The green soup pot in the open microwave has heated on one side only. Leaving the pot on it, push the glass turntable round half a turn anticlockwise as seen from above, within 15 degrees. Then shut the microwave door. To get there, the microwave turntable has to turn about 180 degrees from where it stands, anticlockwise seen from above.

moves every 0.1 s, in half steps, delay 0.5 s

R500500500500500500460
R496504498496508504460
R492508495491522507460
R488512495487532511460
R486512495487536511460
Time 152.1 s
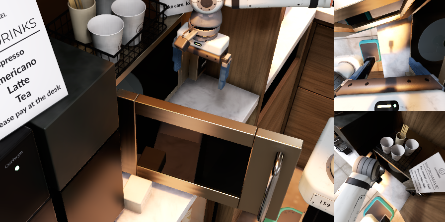C545 R522686468501600500413501550110e614625460

R484512495487536511460
R484512495487536513460
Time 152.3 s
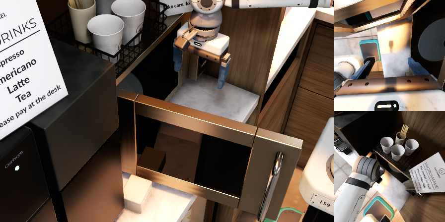C545 R522687468500600499414501552098e614625460

R484512497489536515460
R484510499489536515460
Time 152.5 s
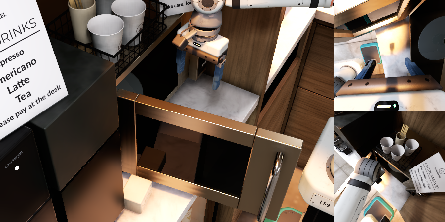C545 R521687467497600496419500558084e615625460

R484512499491534515460
R482512499491534515465
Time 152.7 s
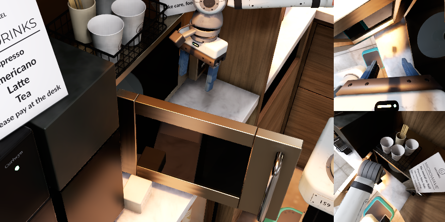C545 R520689467493599492427500568066e616625460

R484510499493534515500
R484508499493536515500
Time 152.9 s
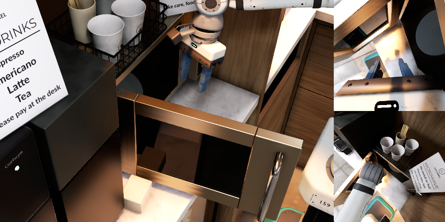C545 R518690466487599489436500577048e617624460

R482510501493536515500
R482510501495536518500
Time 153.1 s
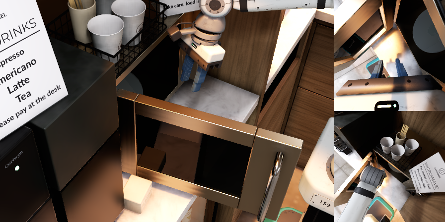C545 R516691466480597488447500585030e619624460

R482510503497534518500
R484508503499534518500
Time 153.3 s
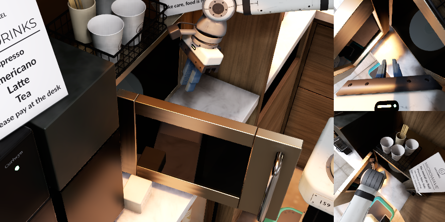C545 R514693466472595488460500592008e622623460

R482508505499534518500
R484508505499536518500
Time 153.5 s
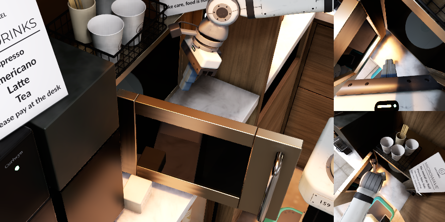C545 R512694466465593490473500596000e623623460

R484508505501536518500
R484508505503534516500
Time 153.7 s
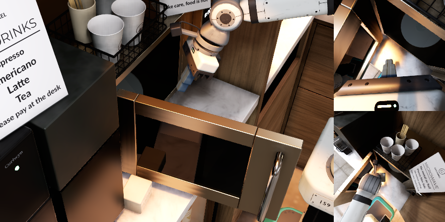C545 R511695466460591492482500598000e624623459

R483508507503534516500
R483508507503536516500
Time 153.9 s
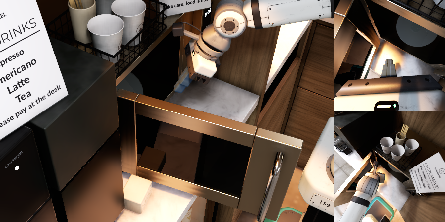C545 R509696467452588499497500600000e626623459

R487508507503532516500
R490506505503526512500
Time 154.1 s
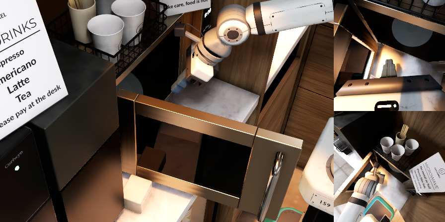C545 R507697467449586503507500600000e627623459

R494504504503518508500
R496502502
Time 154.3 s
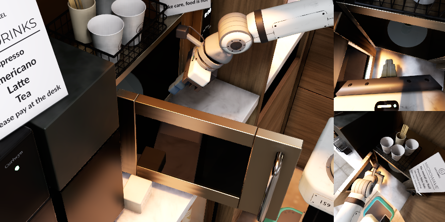C545 R506698468445582511519500598000e627623458

R500502502500504502500
R500500502
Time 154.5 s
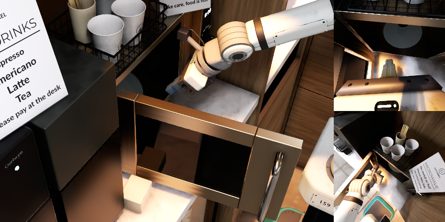C545 R504699469442579519531500595000e627623458

hold
hold
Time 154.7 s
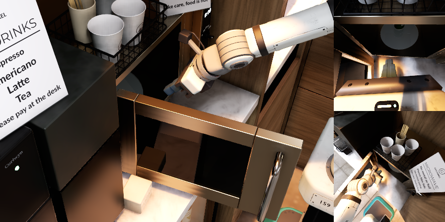C545 R503699469440576525539500592000e626623457

R496504500
R467528508502500504500
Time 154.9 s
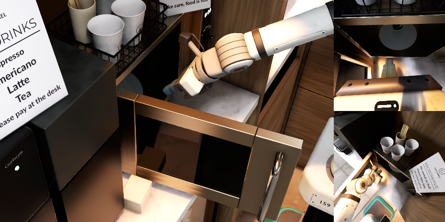C545 R503699469440576527541500591000e625623457

R435554515506500506500
R416572518505502508500
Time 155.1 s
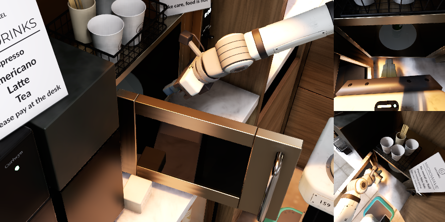C545 R503699470440575527542501591000e625623457

R414570518505502510500
R418568520503502510500
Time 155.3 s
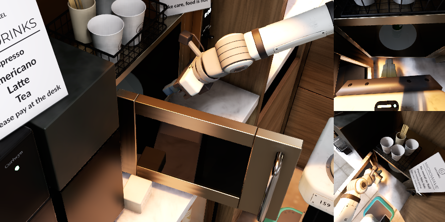C545 R503700469440575527542501591000e625623457

R416568522503500510500
R416570522503500510500
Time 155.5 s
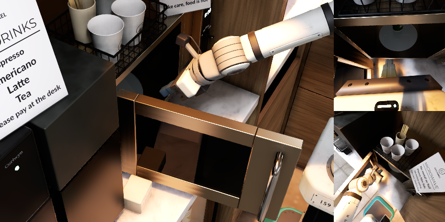C545 R497705471438574528542500591000e618624457

R416566524505500510500
R417562532
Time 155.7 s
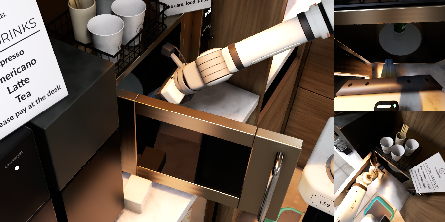C545 R488712473436571530542500591000e607627457

R419558538502500504500
R439550531
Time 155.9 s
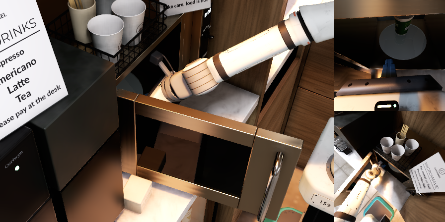C545 R481717474435569531543500590000e602629457

R464540519
R483528511
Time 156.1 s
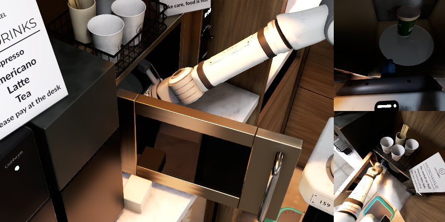C545 R471726477432566532543500590000e588636458

R498522506
R517512509500504502500
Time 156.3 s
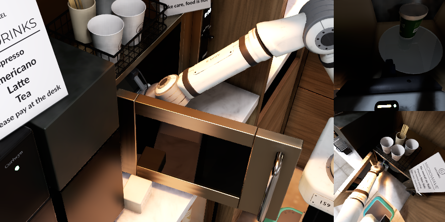C545 R462733481431565533543500590000e579641459

R539512517500506500500
R556514532500508498500
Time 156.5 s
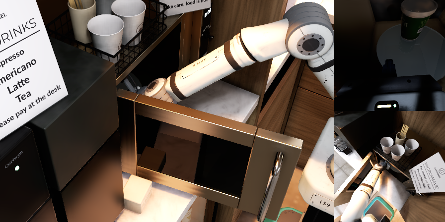C545 R458737483431565533543500590000e574645460

R567514545500512496500
R566514559498514496500
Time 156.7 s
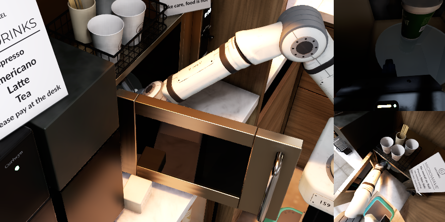C545 R457739483431564533543500590000e573646461

R557514569498514498500
R546514576498514498500
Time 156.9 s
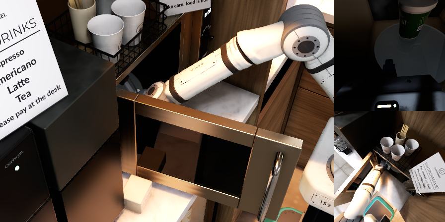C545 R461739485431563534545501590000e575644461

R538514581500516498500
R524514586500514496500
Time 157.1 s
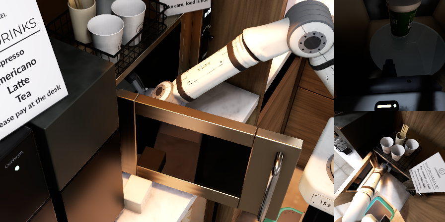C545 R468739489432563537548500588000e578642462

R514514585498514496500
R505514573498510496500
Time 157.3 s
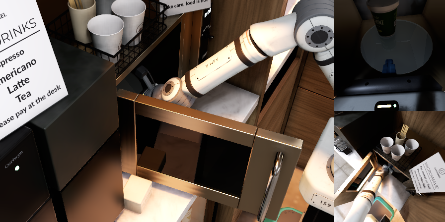C545 R472739493433563539551500586000e580641463

R500514556498508498500
R502514532
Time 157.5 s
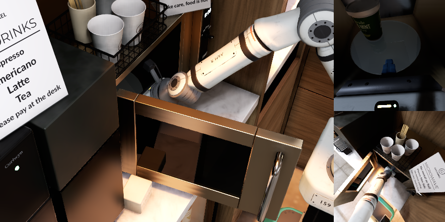C545 R477739503435563543556501583000e583639467

hold
hold
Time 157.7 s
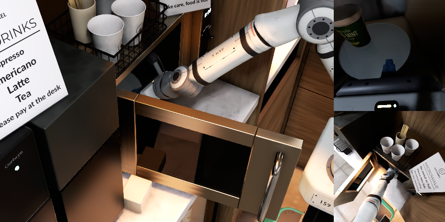C545 R478739510437563545558500581000e583639468

R508514503
R508510503
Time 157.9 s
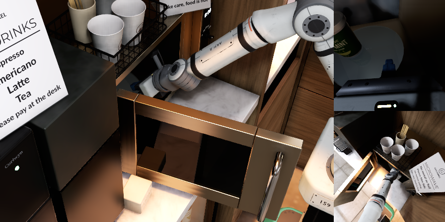C545 R478739516438563547561500579000e582640471

R510496501
R508478495
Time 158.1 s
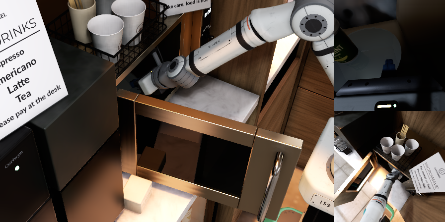C545 R477739519438563547562501579000e582641473

R497468462500496498500
R480470424500488500500
R465482403500484500500
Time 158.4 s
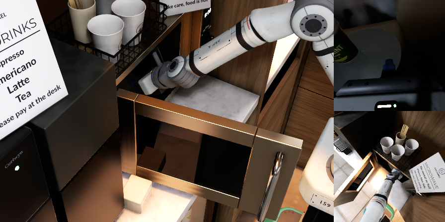C545 R478739519438563547562501579000e582641473

R459488405500484500500
R449500410500484500500
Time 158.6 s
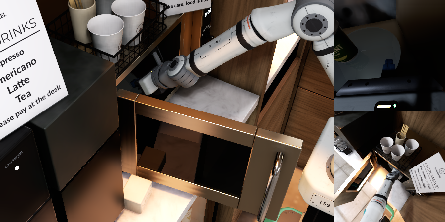C545 R479737519440564547562501578000e583640472

R440508415500484500500
R432520423500484500500
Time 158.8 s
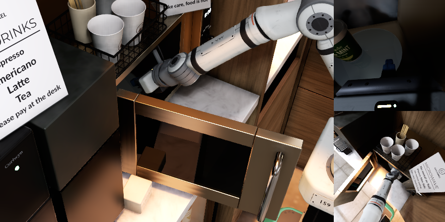C545 R477734511438564545559500581000e584638469

R433524433500484500500
R455528458
